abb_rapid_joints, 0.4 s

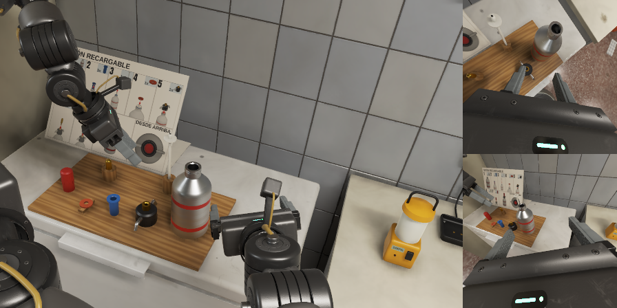R joints 90 88 -86 139 -24 -2 -95, 460 -275 320, 63 69 -36, 77 -62 15, 110. L joints 119 18 -104 138 -64 -20 5, 454 59 253, 48 -31 -82, -44 -89 8, 56. Torso joints 774. Base. Camera -7 -607 842, 62 52 -58, 69 -72 10
T_ROB_R: MoveAbsJ [90.3,87.8,-86.4,139.5,-23.7,-2.5,-95.4], vmax, fine, tool0;
T_ROB_R: g_MoveTo 110.0;
T_ROB_L: MoveAbsJ [118.9,17.9,-104.2,137.8,-64.2,-19.8,4.7], vmax, fine, tool0;
T_ROB_L: g_MoveTo 55.5;
Set_torso [773.8];
Set_base [0.0,0.0,0.0];

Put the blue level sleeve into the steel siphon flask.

T_ROB_R: MoveAbsJ [81.8,71.2,-90.7,138.8,-12.4,-17.6,-97.3], vmax, fine, tool0;
T_ROB_L: MoveAbsJ [111.1,18.8,-111.6,136.5,-65.2,-22.0,4.1], vmax, fine, tool0;
Set_base [0.1,0.0,0.0];
